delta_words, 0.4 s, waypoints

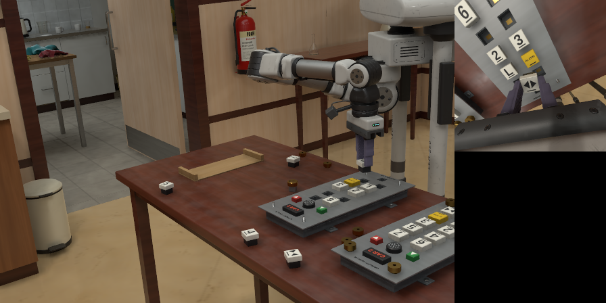R 317 485 1369, 0 100 1, -26 -1 97, 29. Base. Camera 585, -2 30 95, 100 8 0

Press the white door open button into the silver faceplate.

R right 32 down 25 near 25 ccw 18 close 10 B500500500
